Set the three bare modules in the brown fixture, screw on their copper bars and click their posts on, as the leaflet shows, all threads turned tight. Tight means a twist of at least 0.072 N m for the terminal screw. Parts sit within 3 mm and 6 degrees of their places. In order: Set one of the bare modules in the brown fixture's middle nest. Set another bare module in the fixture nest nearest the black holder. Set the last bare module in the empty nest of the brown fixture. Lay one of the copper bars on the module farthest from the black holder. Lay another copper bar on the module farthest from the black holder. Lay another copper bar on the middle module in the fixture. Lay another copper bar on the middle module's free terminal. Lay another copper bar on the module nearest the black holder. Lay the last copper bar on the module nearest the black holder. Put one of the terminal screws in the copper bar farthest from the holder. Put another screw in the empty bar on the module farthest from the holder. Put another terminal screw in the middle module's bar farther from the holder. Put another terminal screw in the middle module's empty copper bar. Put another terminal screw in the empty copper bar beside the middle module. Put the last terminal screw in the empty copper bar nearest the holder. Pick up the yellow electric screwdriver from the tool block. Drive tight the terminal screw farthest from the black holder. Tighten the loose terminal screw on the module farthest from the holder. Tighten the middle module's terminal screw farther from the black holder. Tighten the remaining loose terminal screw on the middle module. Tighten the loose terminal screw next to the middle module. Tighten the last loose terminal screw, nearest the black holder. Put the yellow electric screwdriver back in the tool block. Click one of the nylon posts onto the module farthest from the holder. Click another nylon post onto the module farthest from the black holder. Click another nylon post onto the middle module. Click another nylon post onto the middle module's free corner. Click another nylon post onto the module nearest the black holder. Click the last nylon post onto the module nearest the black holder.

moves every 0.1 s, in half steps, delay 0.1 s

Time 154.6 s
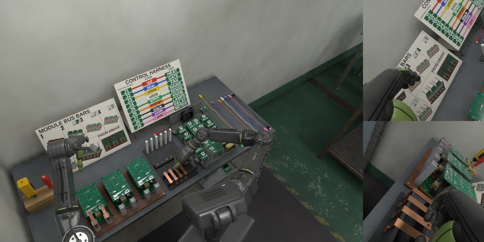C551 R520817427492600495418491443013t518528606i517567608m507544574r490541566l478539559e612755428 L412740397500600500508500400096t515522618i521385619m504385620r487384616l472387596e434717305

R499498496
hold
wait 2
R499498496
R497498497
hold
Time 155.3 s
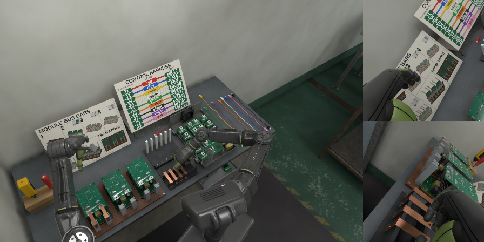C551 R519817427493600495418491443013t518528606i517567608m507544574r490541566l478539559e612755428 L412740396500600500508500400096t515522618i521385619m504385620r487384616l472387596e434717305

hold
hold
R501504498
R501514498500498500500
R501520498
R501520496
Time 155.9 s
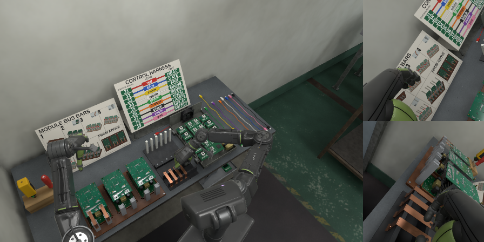C551 R519819427493600495418491443013t518528606i517567608m507544574r490541566l478539559e612756428 L412740396500600500508500400096t515522618i521385619m504385620r487384616l472387596e434717305

R501518496
R500514498
R498506499
hold
hold
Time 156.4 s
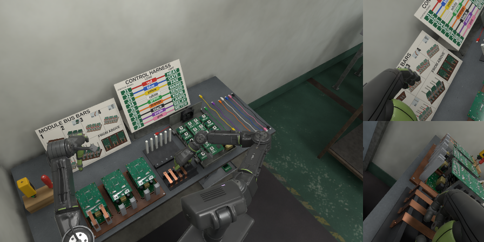C551 R519824427493600495419491443013t518528606i517567608m507544574r490541566l478539559e611757428 L412740397500600500508500400096t515522618i521385619m504385620r487384616l472387596e434717305

hold
Rt500505500i500495500
hold
R501498498i501495500
Ri501495500
Ri501495500
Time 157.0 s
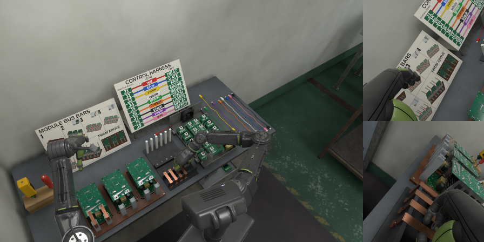C551 R519824427493600495419491443005t518533607i518561608m507544574r490541566l478539559e611757428 L412740396500600500508500400096t515522618i521385619m504385620r487384616l472387596e434717305

Rt500497500i500495500
Rt500498500i500499500
Rt500501499i500498499m500500499r500500499
Rt501505498i501496498m500500497r500500497l501500497
Rt500505498
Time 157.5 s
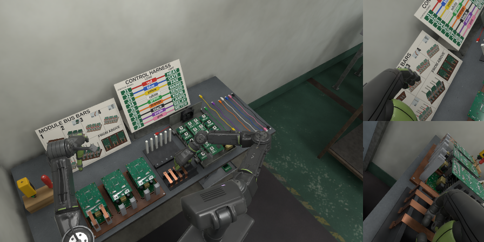C551 R519824427493600495419491443004t518532606i518558608m507544574r490541566l478539559e611757428 L412740396500600500508500400096t515522618i521385619m504385620r487384616l472387596e434717305

Rm500500497r500500497
Rt500503499m500500497r500500497l500500498
Rm500500497l500500498
Rm500500497r500500497l500501498
hold
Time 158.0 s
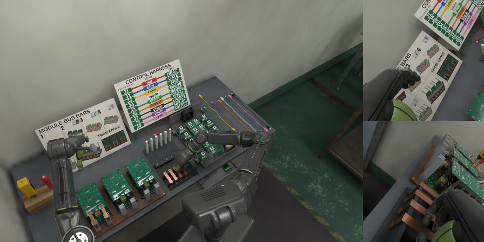C551 R519824427493600495419491443003t518533606i519558608m507544568r490540561l478540554e611757428 L412740396500600500508500400096t515522618i521385619m504385620r487384616l472387596e434717305

R499494496m500500497r500501497l500501498
R499486496
R500474498
R501464498i501495497m500501498r500501499
R501446494
R497424488
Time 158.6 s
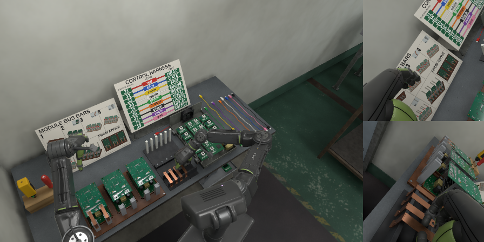C551 R519818427493600495418491443003t518533606i519558608m507545565r490542558l478541553e612755428 L412740397500600500508500400096t515522618i521385619m504385620r487384616l472387596e434717305

R478426476
R448454453e464502523
R426480440e440514531
R415492438500502500500
R415498436
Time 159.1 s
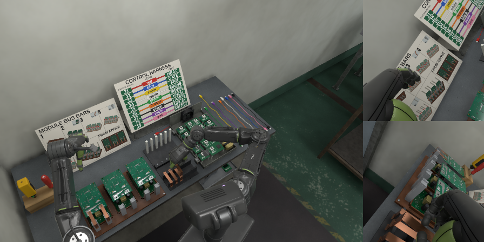C551 R507805417493600495418491443003t518533606i519558608m507545564r490542558l478541553e601757433 L412740396500600500508500400096t515522618i521385619m504385620r487384616l472387596e434717305

R415498436
R415496438
R415496436
R415498438e398510510
R415498438e398506504
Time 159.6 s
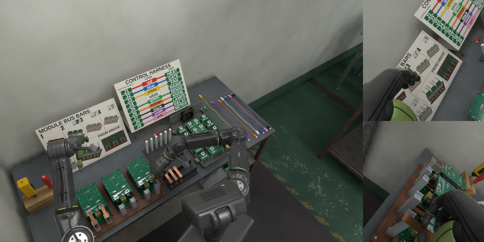C551 R486805402493600495418492443003t518533606i519558608m507545564r490542558l478541553e581762438 L412740397500600500508500400096t515522618i521385619m504385620r487384616l472387596e434717305

R413496436e394508496
R415496438e399508489
R415498438e397504481
R415498438
R418498441
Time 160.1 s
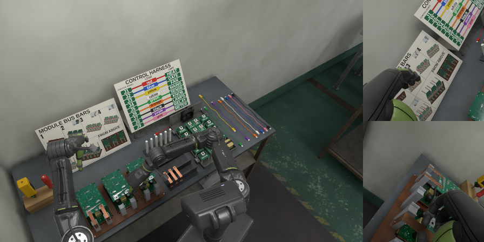C551 R462805385493600495418492443003t518533606i519558608m507545564r490542558l478541553e552763436 L412740396500600500508500400096t515522618i521385619m504385620r487384616l472387596e434717305

R425498446499500502500
R441500459
R461504474
R481504488
R495500495
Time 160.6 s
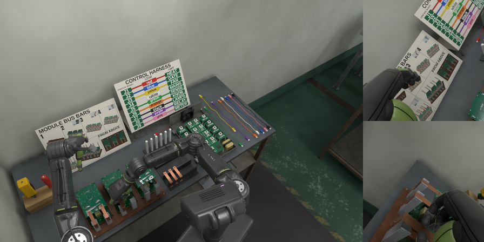C551 R444806373493600495418491443003t518533606i519558608m507545564r490542558l478541553e532765428 L412740396500600500508500400096t515522618i521385619m504385620r487384616l472387596e434717305

hold
hold
hold
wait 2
R504500501
hold
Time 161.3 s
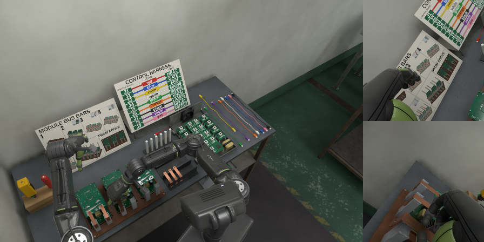C551 R443806373492600495418491443003t518533606i519558608m507545564r490542558l478541553e532765428 L412740396500600500508500400096t515522618i521385619m504385620r487384616l472387596e434717305

hold
hold
R500502502500496500500t499502499m500499501
R499508502500494500500
R497514505500492502500m500499502r500500501l501500501
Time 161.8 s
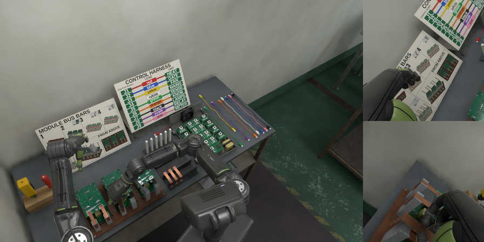C551 R443807373492600495419491442003t518533606i519558608m507545565r490542558l478541553e532766427 L412740396500600500508500400096t515522618i521385619m504385620r487384616l472387596e434717305

R497516505499490502500
R499514504
R499512504
R499510504m500500501
R500506502t499502499i500496498
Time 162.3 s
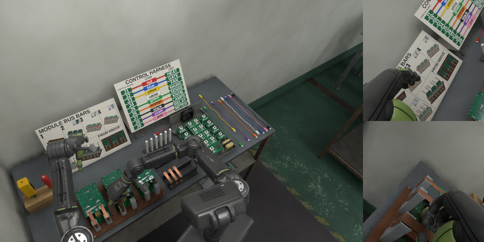C551 R442811374492599493422489438003t518533606i519558608m507544566r490542559l479541553e532769427 L412740396500600500508500400096t515522618i521385619m504385620r487384616l472387596e434717305

R500504502t499500500i500499499m499500500
Rt500499500i500501500m500500499
Rt500496501i500503500
Rt500494501i500505500
Rt499493500i499508500m500500504r500499503l500499502
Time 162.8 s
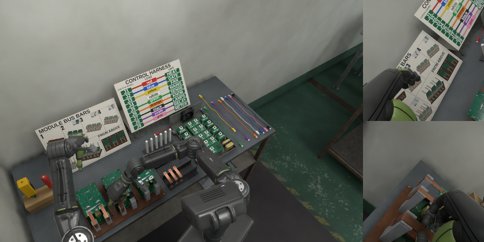C551 R442812375492599494422489438004t518532606i519559608m506544566r490542559l479541553e532769427 L412740396500600500508500400096t515522618i521385619m504385620r487384616l472387596e434717305

Rt499497500i499506500m500500506r500498503l500498503
Rt499500500m500500506r500498504
R502498500m500500504r500499503l500499503
hold
Rm500500502r500500502
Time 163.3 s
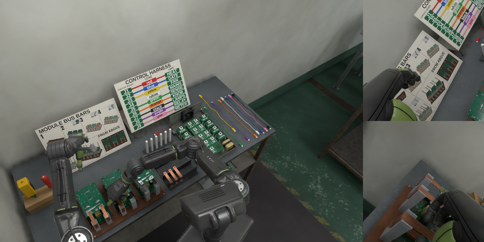C551 R442812375492599494422489438013t517527607i518566608m507544573r490540564l479539557e532769427 L412740396500600500508500400096t515522618i521385619m504385620r487384616l472387596e434717305

Rr500500502l500500502
hold
R502496500t500500499
R502484500
R506472501e501482506
R524468513e518476516
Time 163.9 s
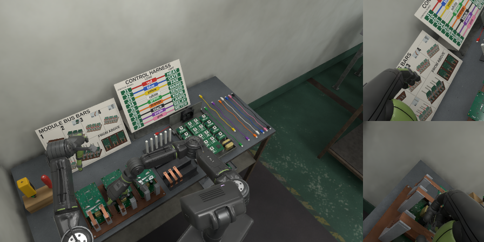C551 R442810375492599494422489438013t517528606i518567608m507544574r490540566l478539560e532768427 L412740396500600500508500400096t515522618i521385619m504385620r487384616l472387596e434717305

R546472528e541482525
R570482543e569496533
R585494554500502500500e584500533
R590498559
R590498559501502498500
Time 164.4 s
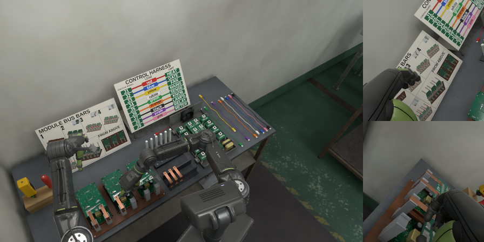C551 R460806387491599494422489439013t517528606i518567608m507544574r490540566l478539560e552765436 L412740396500600500508500400096t515522618i521385619m504385620r487384616l472387596e434717305

R590500559501504498500
R590500557
R590500557500502498500
R590500557500502498500
R590500557500502498500e599480491
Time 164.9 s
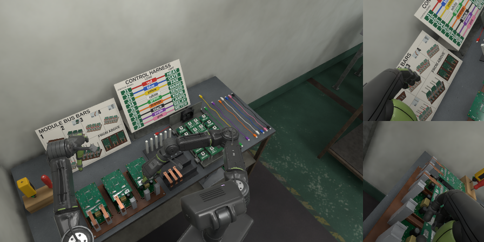C551 R482806402492600495420490441013t517528606i518567608m507544574r490540566l478539560e574764438 L412740396500600500508500400096t515522618i521385619m504385620r487384616l472387596e434717305

R588502557
R584512558501502498500
R581524557
R573534555
R560538545
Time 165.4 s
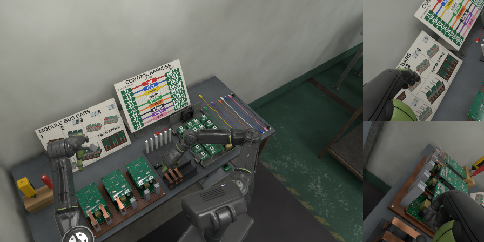C551 R505810418492600495419491442013t517528606i518567608m507544574r490540566l478539560e600759433 L412740396500600500508500400096t515522618i521385619m504385620r487384616l472387596e434717305

R540532523
R523524503
R509512496
hold
hold
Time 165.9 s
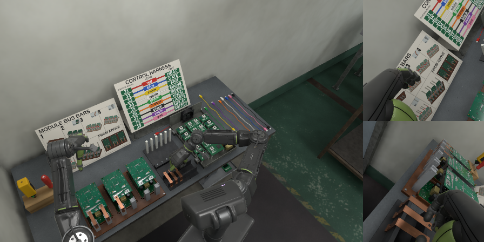C551 R513817422493600495419491442013t517528606i518567608m507544574r490540566l478539560e607758430 L412740396500600500508500400096t515522618i521385619m504385620r487384616l472387596e434717305

hold
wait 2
R497496495
hold
R499498496
hold
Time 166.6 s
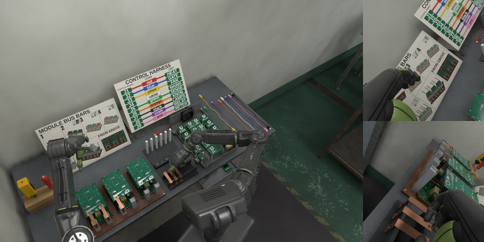C551 R513817422493600495419491442013t517528606i518567608m507544574r490540566l478539560e607758430 L412740396500600500508500400096t515522618i521385619m504385620r487384616l472387596e434717305

hold
R501506498
R504516499
R501522498
R500522498
R500518498
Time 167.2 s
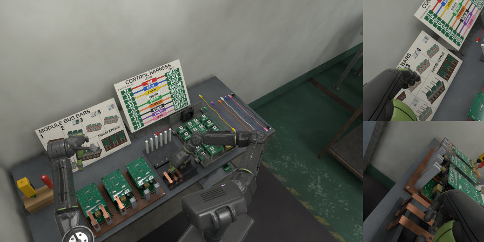C551 R513822422493600495419491442013t517528606i518567608m507544574r490540566l478539560e607759430 L412740396500600500508500400096t515522618i521385619m504385620r487384616l472387596e434717305

R501514496
R499508496
hold
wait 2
Rt500505500i500495500
hold
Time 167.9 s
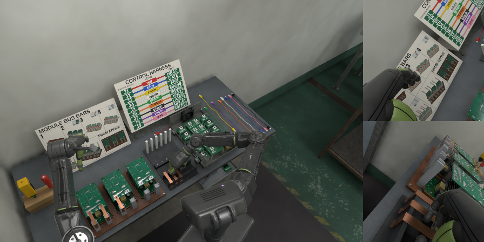C551 R513824422493600495419491442013t517528606i518566608m507544574r490540566l478539560e606760430 L412740396500600500508500400096t515522618i521385619m504385620r487384616l472387596e434717305

R501498498
Ri501495500
Rt500501500i501495500
Rt500498500i501495500
Ri500500499
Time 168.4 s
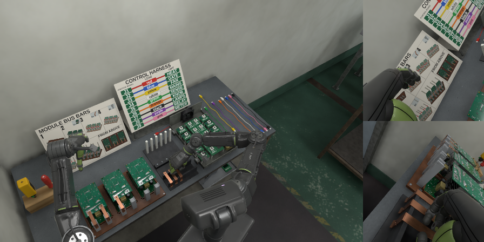C551 R513824422493600495419491442004t517533606i518559608m507544574r490540566l478539560e606760430 L412740397500600500508500400096t515522618i521385619m504385620r487384616l472387596e434717305

Rt500502499i500498499m500500498r500501499l501501499
Ri500498498m500500497r500500497l501500497
Rt500504499i500497499m500500497l501500497
Ri500496498m500500497r500500497l500500497
Ri501495498m500500497r500500497l500500497
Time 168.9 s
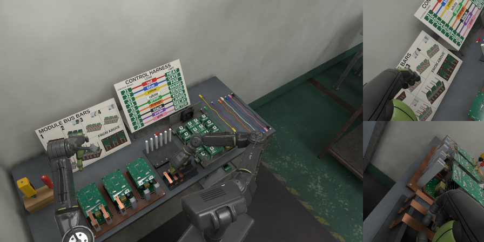C551 R513824422493600495419491442003t518533606i518559608m507544571r490540563l479539557e606760430 L412740396500600500508500400096t515522618i521385619m504385620r487384616l472387596e434717305

Rm500500497
Rm500500497r500500497l500501498
hold
Rm500500497l500501498
Rr499501499
R499494496
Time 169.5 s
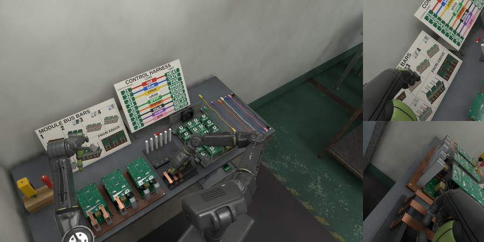C551 R513824422493600495419491442003t518534606i518559608m507544567r491540559l479540553e606760430 L412740396500600500508500400096t515522618i521385619m504385620r487384616l472387596e434717305

R499486496
R500474498m500501499r500501499l500501499
R501464498
R501444494
R497422488
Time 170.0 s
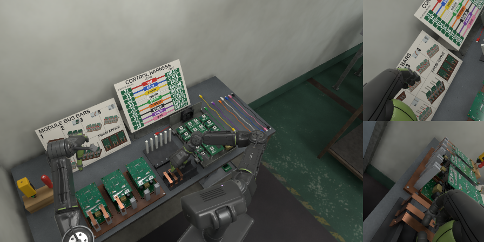C551 R513818422493600495419491442003t518533606i518558608m507545565r490541558l478541552e607758430 L412740397500600500508500400096t515522618i521385619m504385620r487384616l472387596e434717305

R478426476
R448454455e454506521
R424480440e427514530
R415494436e419518530
R413498436
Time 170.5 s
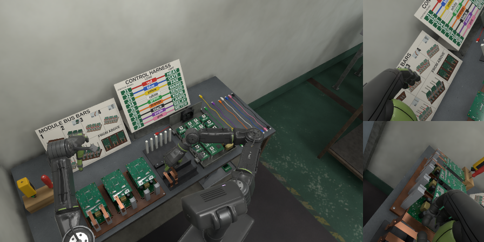C551 R503805414493600495419491442003t518533606i518558608m507545565r490541558l478541552e599758434 L412740396500600500508500400096t515522618i521385619m504385620r487384616l472387596e434717305

R415496436
R415496436
R414498434
R415496436
R413496436e393504493
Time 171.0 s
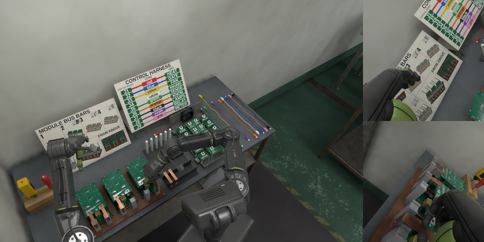C551 R480805397493600495419492442003t518533606i518558608m507545565r490541558l478541552e573764438 L412740396500600500508500400096t515522618i521385619m504385620r487384616l472387596e434717305

R418498439
R423498444499500502500
R440500455
R460502470
R480504486
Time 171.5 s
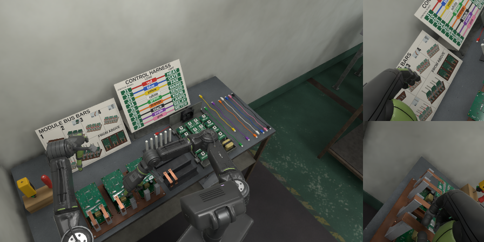C551 R457806381493600494419491442003t518533606i518558608m507545565r490541558l478541552e545765434 L412740396500600500508500400096t515522618i521385619m504385620r487384616l472387596e434717305

R493502496
hold
hold
hold
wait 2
R504498499
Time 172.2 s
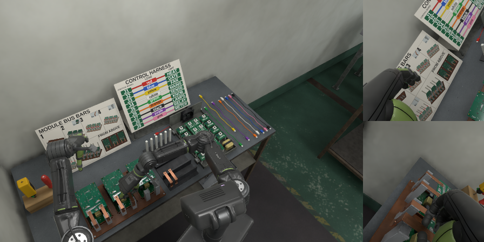C551 R455806381492600494419491442003t518533606i518558608m507545565r490541558l478541552e544766433 L412740396500600500508500400096t515522618i521385619m504385620r487384616l472387596e434717305

hold
R504498499
hold
R502498500
Rt499502499i501494497r500501499
R500504502504500499500t499503498i501493496m500500499
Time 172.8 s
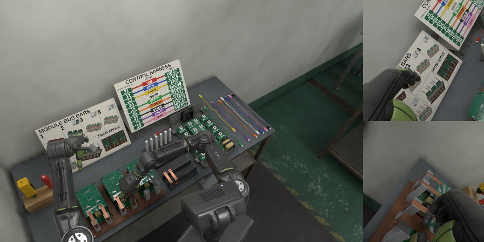C551 R456806381492600494419491442003t518533606i518558608m507545565r490541558l478541552e545766433 L412740396500600500508500400096t515522618i521385619m504385620r487384616l472387596e434717305

R499510502506498501500
R497512503508494500500r500501499
R497514505508494498500
R497514505
R497512503502498501500
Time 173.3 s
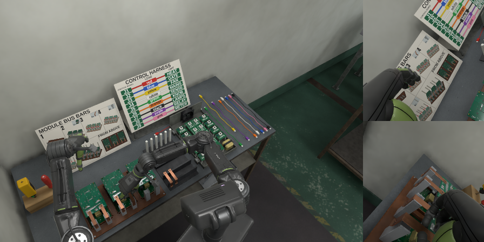C551 R455809382493600500421494439003t518533606i518558608m507545564r490543556l478541552e543766433 L412740396500600500508500400096t515522618i521385619m504385620r487384616l472387596e434717305

R499510502
R500506502t499503498i501495497
R501504504t499501499i500498499
Rt500499500i500501500
Rt500496500i500503500
